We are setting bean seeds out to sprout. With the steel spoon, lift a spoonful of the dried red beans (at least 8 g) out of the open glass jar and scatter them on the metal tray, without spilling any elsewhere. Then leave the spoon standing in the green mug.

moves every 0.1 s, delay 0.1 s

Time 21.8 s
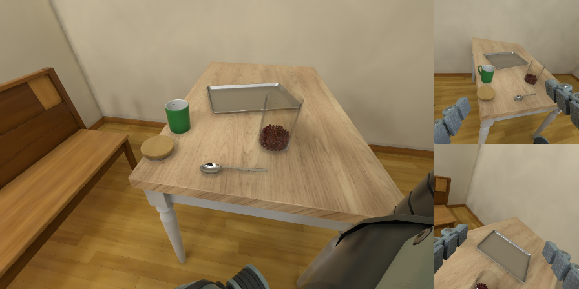C539 R540480345461527588586477545116e623524296 L429519297552532579582457463116e373567202

hold
L504502502
L509505506501501501500
L518510513502502502500
L528515519503503503500
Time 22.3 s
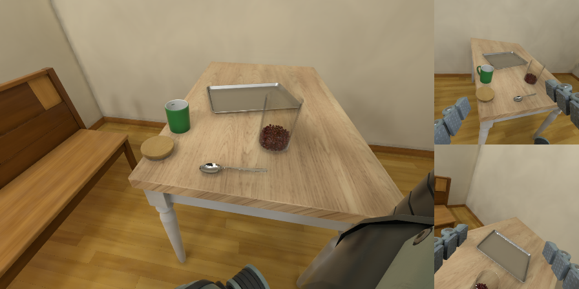C539 R540480345461527588586477545116e623524296 L432520299553532579582459461116e373567203

L535518524504503503500
L537520526504503503500
L538521526504503503500
L539520525504504503500
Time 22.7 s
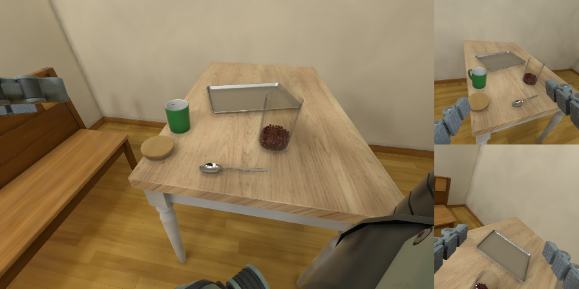C539 R540480345461527588586477545116e623524296 L447529310555530578582465455116e376571214

L540521523504504503500
L540522521504503504500
L541522519503503504500
L541522518503503503500
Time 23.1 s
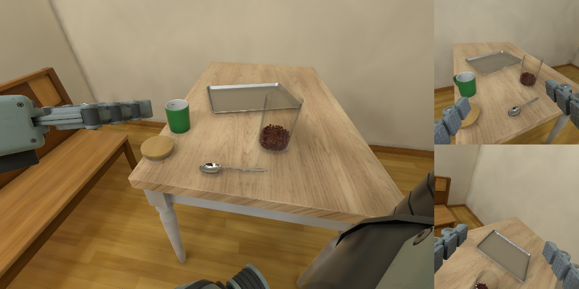C539 R540480345461527588586477545116e623524296 L465538320558529576581472449116e384578228

L541522519504503503500
L541522520504504503500
L540522521504504503500
L539522522504503504500
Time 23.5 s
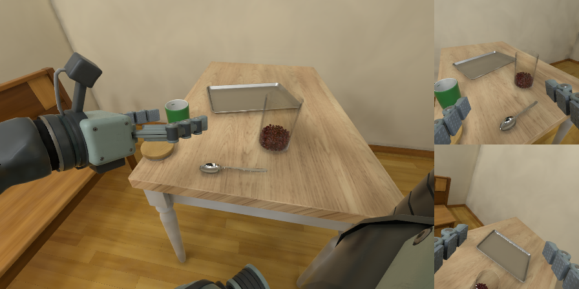C539 R540480345461527588586477545116e623524296 L483548328561528574579479443116e395585240

L539522523503503504500
L540522523503504503500
L540522523504504503500
L539522523504503503500
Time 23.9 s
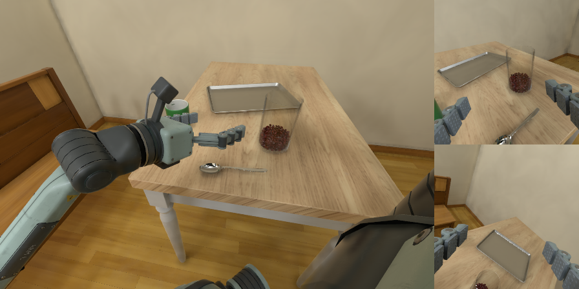C539 R540480345461527588586477545116e623524296 L501557339563527572577487437116e407590249

L539522523504503503500
L540522523504503504500
L538522522503503504500
L536521521503503503500
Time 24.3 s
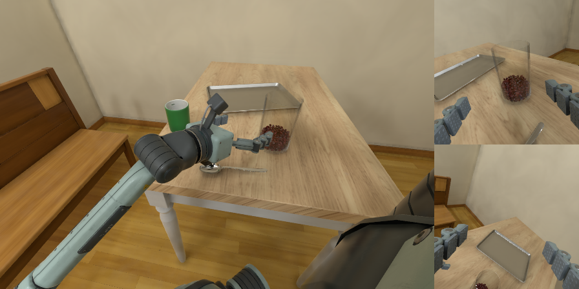C539 R540480345461527588586477545116e623524296 L519567349566526571574495433116e420592257

L528516517503503502500e518497513
L519511511e511496509
L509506506501501501500e506498504
L503502502e503500501
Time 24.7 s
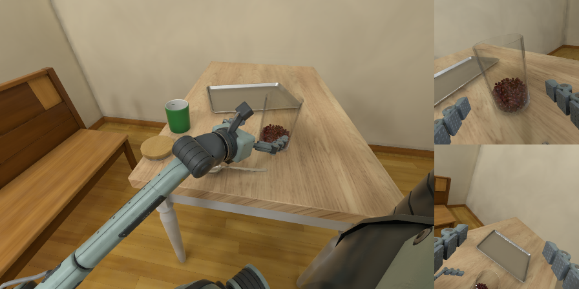C539 R540480345461527588586477545116e623524296 L530573355567526569572500430116e428591262

Le501500500
L500500500
hold
L502502504
L507504508
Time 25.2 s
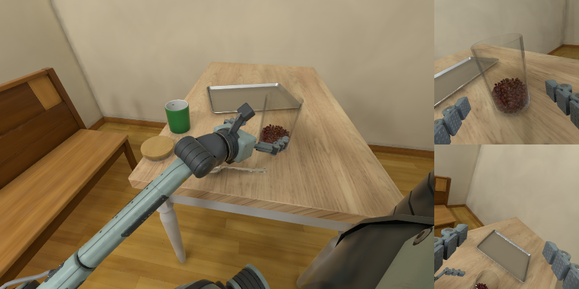C539 R540480345461527588586477545116e624524296 L530574356567526569572500430116e429591263

L514506514
L519508520
L521509522
L520508522
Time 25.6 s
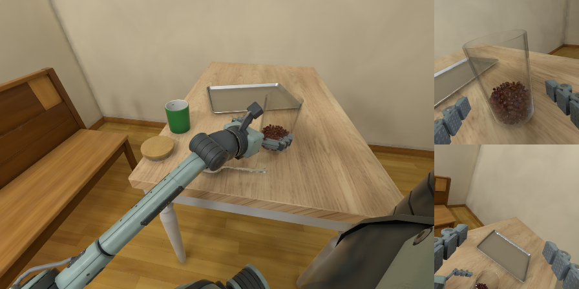C539 R540480345461527588586477545116e623524296 L537577363568526569571500430116e435590266

L520507521
L520507521500499500500
L516506517e517491511
L511505512
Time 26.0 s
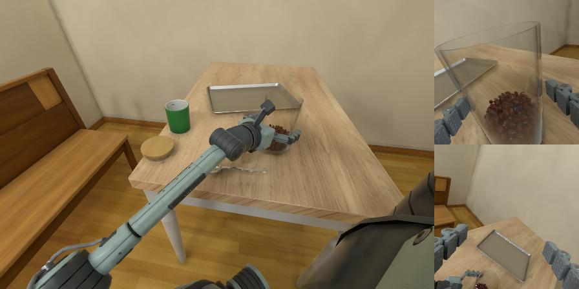C539 R540480345461527588586477545116e623524296 L546580372567526569572500430116e445586272

L506503507
hold
hold
L499500500500500500469
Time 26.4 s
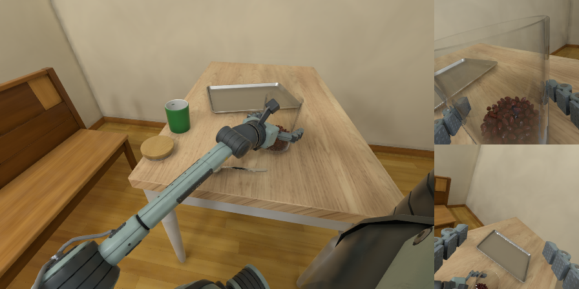C539 R540480345461527588586477545116e623524296 L548581375567526569572500430116e448583274

hold
hold
hold
hold
hold
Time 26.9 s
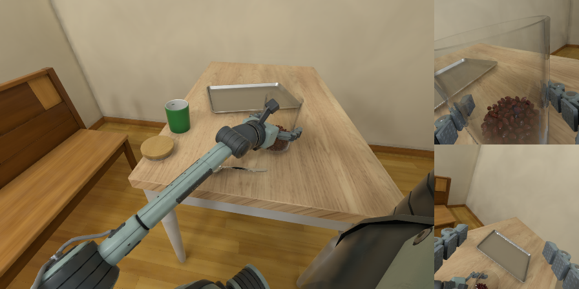C539 R540480345461527588586477545116e623524296 L548580375567526569572500430099e448583274

hold
hold
hold
hold
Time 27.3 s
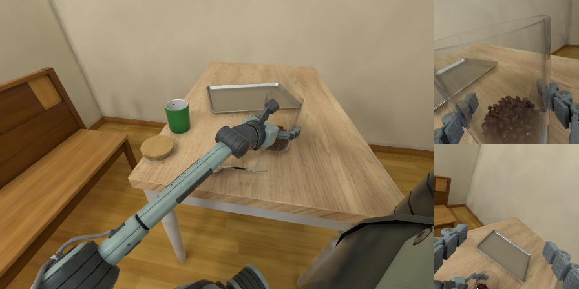C539 R540480345461527588586477545116e623524296 L548580375567526569572500430096e448583274

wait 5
R500501500500500500497 L500500500
R499506500499498499500 L500496500
R498513501498495498488 L500490500
R496523502496491496500 L499479500
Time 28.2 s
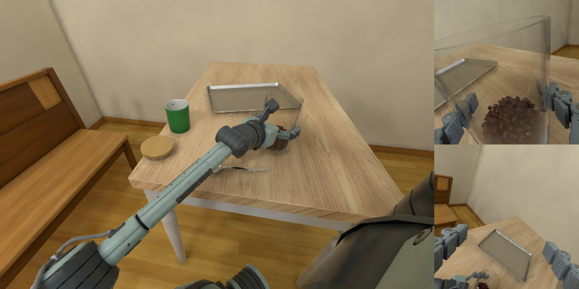C539 R539482345459528587585477547116e624524295 L548580375567526569572500431096e448583274

R494533502494488495481 L498471501501500501500
R494539503493486495500 L490469504502499503500
R494542504492485495490 L480471508504498505500
R493544503492485494500 L470475513506498508500
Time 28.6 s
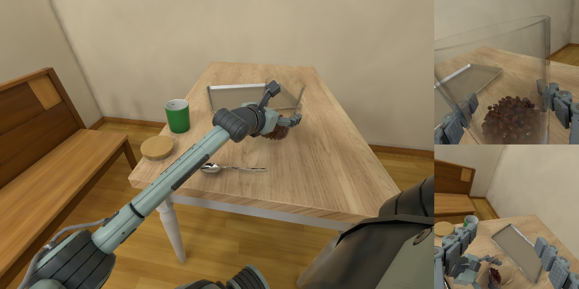C539 R537497347446539575573476564094e627532283 L545569376565527571573504431096e446580276

R492546503492485494486 L463478516507497509500
R491548502493485494500e500511489 L460479517507496510500
R491549501493485494487e499508494 L459480517508496511500
R490550499493486494500e499502495 L459481517508496511500
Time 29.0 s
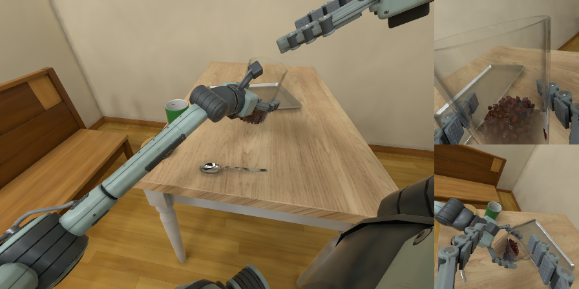C539 R533518348435552555553479582075e628538275 L528560383558528577574522436096e437573280

R489551498493487494488e500500497 L458482517507496511500
R488550495493487494500e500498501 L458483518507496511500
R488550493493486494488e499496506 L457485518508496511500
R487549491493486494500e499495510 L457485518508496511500
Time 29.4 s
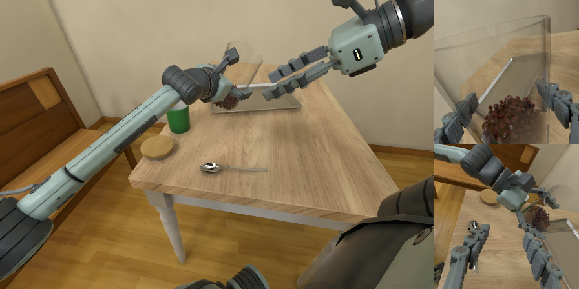C539 R528541347430562535532485593057e628539274 L510552391548528583572541444096e427564281

R487549490493487494488 L457486518508496512500
R488549490493486493500 L457487518508495512500
R488548491493486494490 L456489518508495511500
R489546494494488495500 L456491518508496512500e483486496
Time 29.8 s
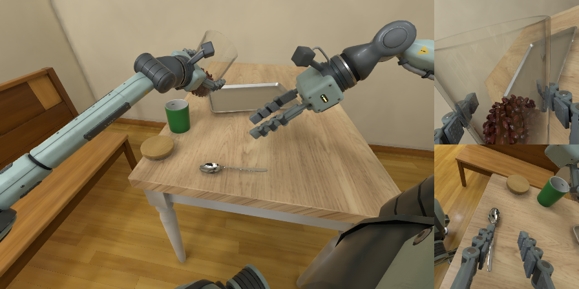C539 R522563343431571512510493599040e628535279 L490547399538525589567560455096e418558280

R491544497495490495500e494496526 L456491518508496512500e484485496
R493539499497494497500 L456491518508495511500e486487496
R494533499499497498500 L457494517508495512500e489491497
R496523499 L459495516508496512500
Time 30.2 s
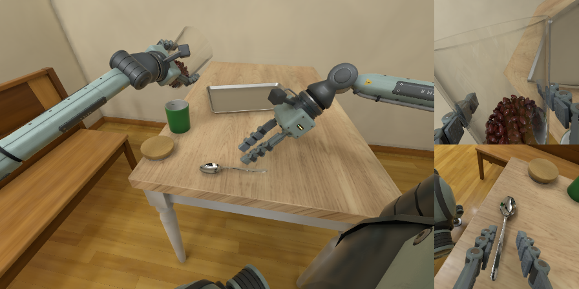C539 R518582342434575498497500600035e625533290 L471544408528519594557576468096e411552279

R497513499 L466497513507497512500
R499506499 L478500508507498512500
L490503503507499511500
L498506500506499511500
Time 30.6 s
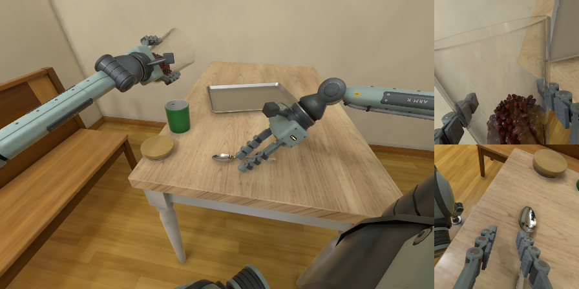C539 R517588341435576497496500600035e625532292 L458544413522512597543588479096e408550278

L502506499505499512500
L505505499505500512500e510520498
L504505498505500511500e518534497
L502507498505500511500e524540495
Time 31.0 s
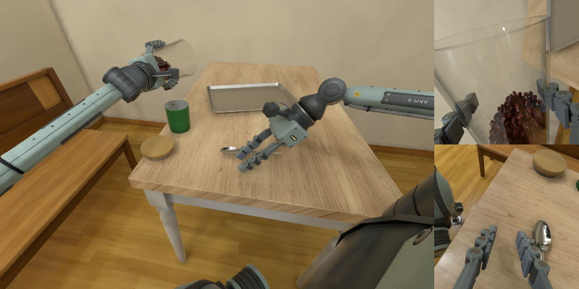C539 R517588341435576498496500600035e625532292 L459547412520508598527596487096e411557277

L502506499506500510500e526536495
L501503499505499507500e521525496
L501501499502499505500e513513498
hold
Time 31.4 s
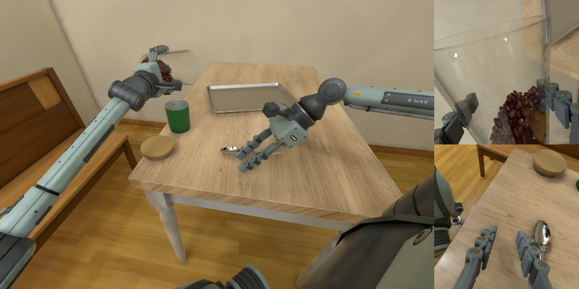C539 R517588341435576498496500600035e625532292 L459550412518504598514599494096e421571275

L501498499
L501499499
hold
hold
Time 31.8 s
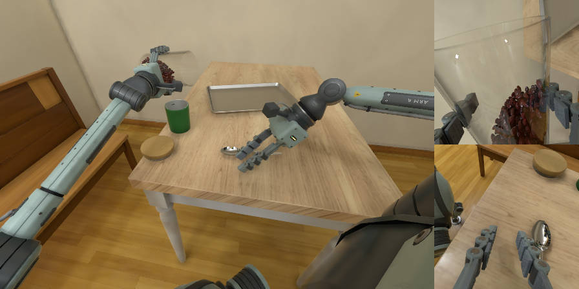C539 R517588341435576498496500600035e625532292 L459550412518504598513599493096e422573275

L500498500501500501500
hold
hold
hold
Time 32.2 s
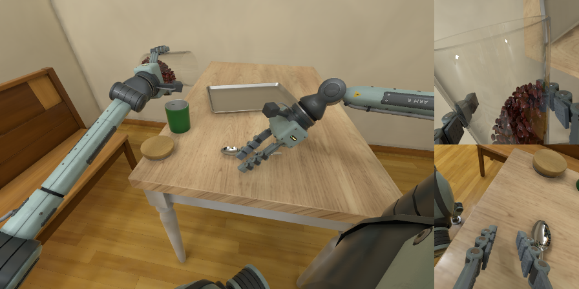C539 R517588341435576498496500600035e625532292 L459550412518503598513599494096e422573275

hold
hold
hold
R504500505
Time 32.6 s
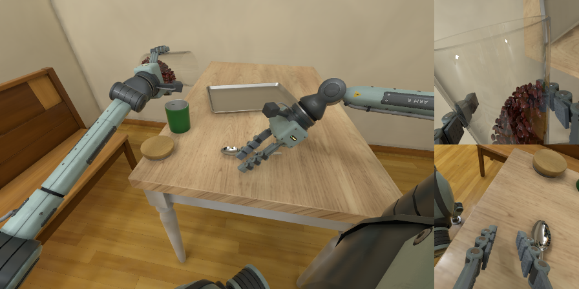C539 R517588341435576498496500600035e625532292 L459550412518503598513599494096e422573275

R509500510500501500500
R516499518
R522499525500501500500
R525500528
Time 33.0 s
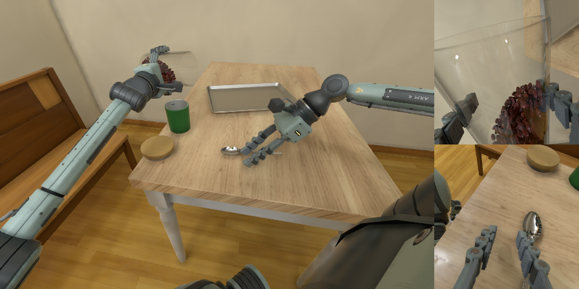C539 R522587348435576498497500600035e625532292 L459550412518503598513599494096e422573275

R523501526500502500500
R516500519
R510500511
hold
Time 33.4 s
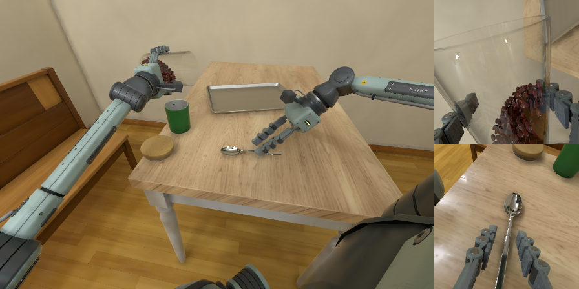C539 R530588358434575499499500600035e625532292 L459550412518503598513599494096e422573275

R501499501
hold
hold
R500503499500500500497
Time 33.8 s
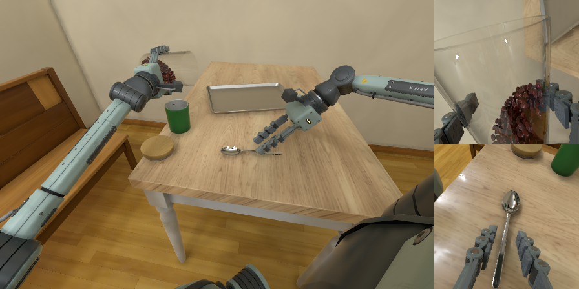C539 R531588358434576499499500600035e625532293 L459550412518503598513599494096e422573275

R500506499e500505499
R501508499500500500495e500503500
R501509500
R501509500
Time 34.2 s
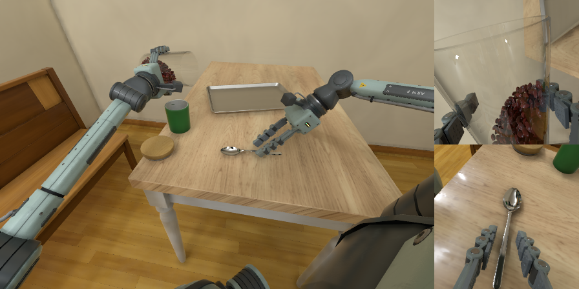C539 R531590358434576499499500600032e625533293 L459550412518503598513599494096e422573275

R501506500
R500504499
hold
R500503499
R500503499500501500490
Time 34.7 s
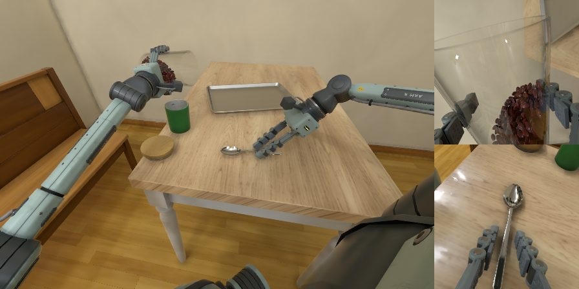C539 R531592358434575499499500600030e624532293 L459550412518503598513599494096e422573275

R500503500500501500490
R500503500500500500490
hold
R500503499500500499500
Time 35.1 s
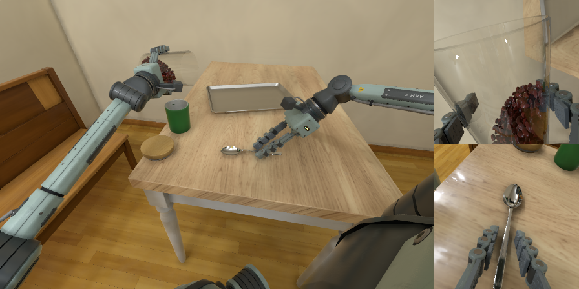C539 R532592358434575500500500600030e625532293 L459550412518503598513599494096e422573275

R500503500500500499490
R500503500500500499490
R500503500500500500490
R500503500500500500490
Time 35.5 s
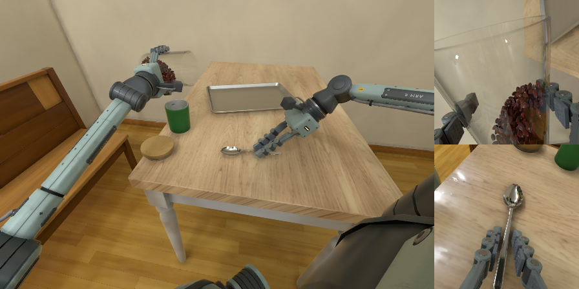C539 R532592358434575500500500600020e625532293 L459550412518503598513599494096e422573275

hold
R500502500500500499492
R500502500500500499495
hold
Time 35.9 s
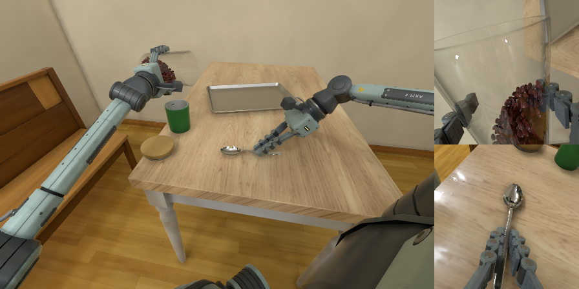C539 R532593358434575500500500600009e625532293 L459550412518503598513599494096e422573275

hold
hold
hold
R500498500
R500492500
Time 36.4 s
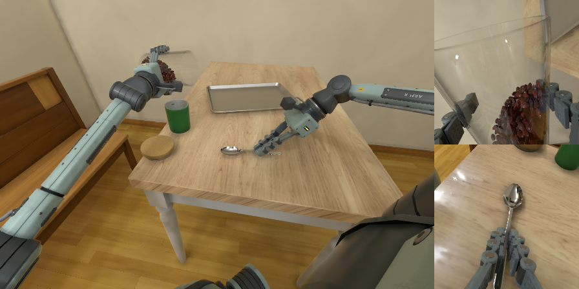C539 R532593358434575500499500600008e625532293 L459550412518503598513599494096e422573275

R499482500
R498474501500501500500
R496467505500503499500e500502501
R494463508500505498500e498502506
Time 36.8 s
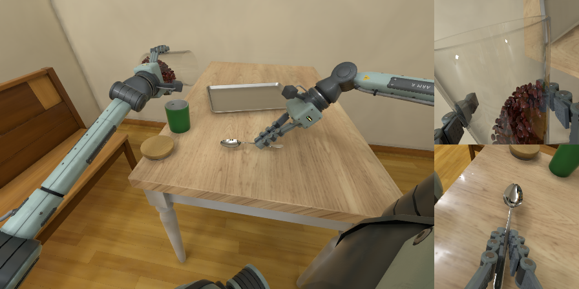C539 R531584359435576501501500600008e625532293 L459550412518503598513599494096e422573275

R491460512499508498500e495498514
R488459515499510497500e493497519
R487460517499510497500e491498523
R486459518499511497500e488496527
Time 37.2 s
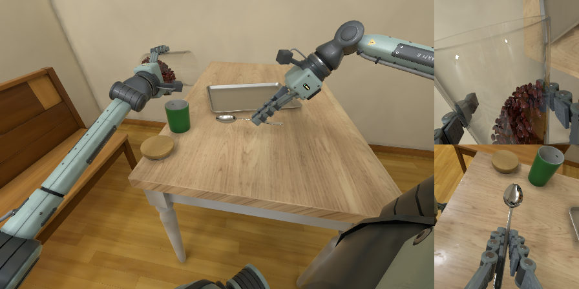C540 R527566365439579508514501599008e623532298 L459550412518503598513599494096e422573275

R485461519499512496500
R484463520500513496500
R485467519500513496500
R486471518499512496500
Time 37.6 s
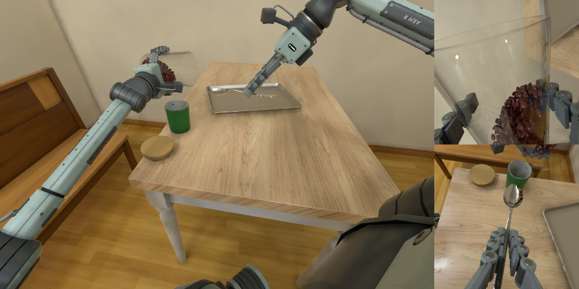C539 R520550373447583518532501595008e616530311 L459551412518503598513599494096e422573274

R489480513499509498500
R493489508500505499500
R498495503 L501498499
R499498501501501500500
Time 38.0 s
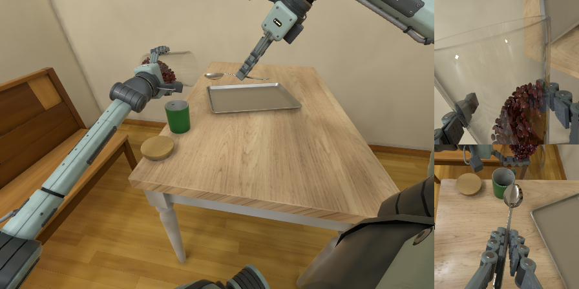C539 R516542379452585522543501590008e609527321 L459550412518503598513599494096e422573274

hold
R500500499
R500500499
R496501502
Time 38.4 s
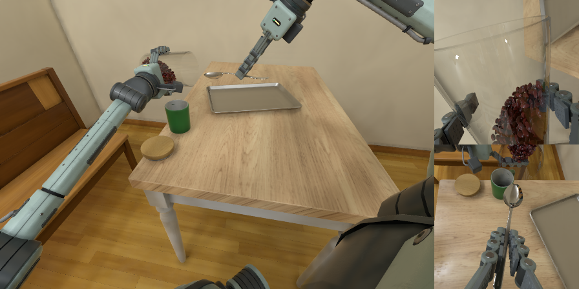C539 R516542379452585523543500590008e609527321 L459551412518503598513599494096e422573274

R489502505
R480504509 L499499500
R473506512500500499500 L498499500
R469507514499500498500
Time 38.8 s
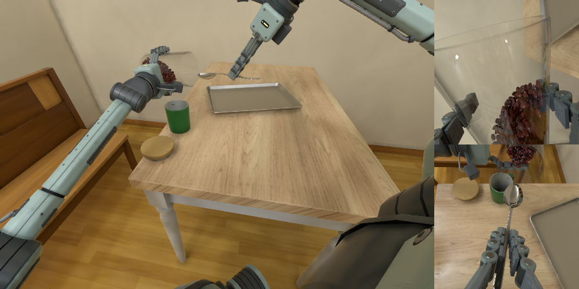C539 R509544382453585523543500590008e605526325 L459551412518503598513599494096e422573275

R468507515 L499498500
R468507515 L499498500
R469506514500500500500 L499498500
R474505512 L499499500
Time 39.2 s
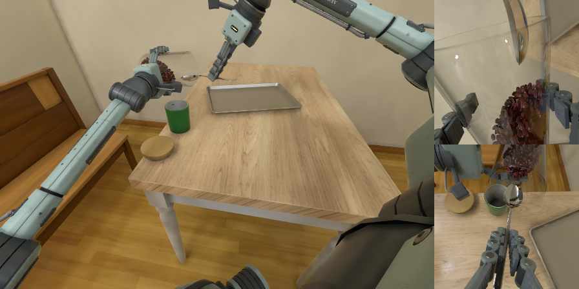C539 R495547389454586521543501590008e594524335 L459551412518503598513599494096e422573274

R478504510501500500500e482495511
R482503508 L500498500
R484502507
R485503507501500501500
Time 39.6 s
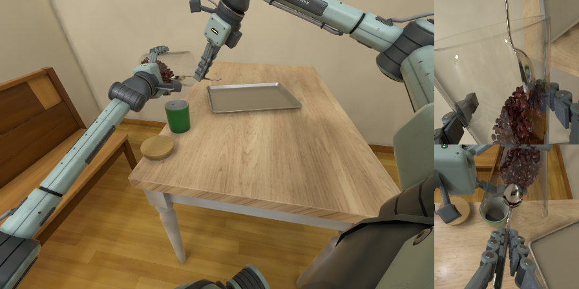C539 R485549393455587521543500590008e585522341 L458550413518503598513599494096e422572275

R485503507
R485503507
R484503507501500501500
R485503507
